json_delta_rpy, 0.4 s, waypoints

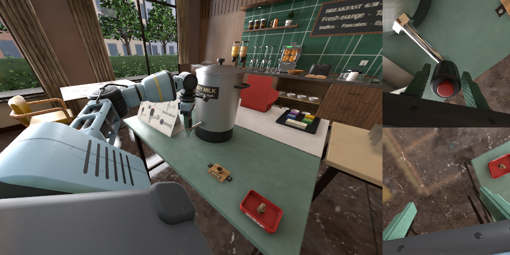R 448 -113 355, 0 0 -100, 0 100 0, 110. L 459 584 157, 0 1 -100, -68 -74 -1, 53. Camera 184 78 475, 43 74 -51, 86 -50 0

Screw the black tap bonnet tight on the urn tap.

{"right": {"position": {"x": 0.1, "y": 0.0, "z": -0.1}}, "left": {"position": {"x": 0.3, "y": -0.3, "z": 0.2}, "rotation": {"roll": 0.0, "pitch": 0.0, "yaw": 16.0}, "grip": 0.28}}
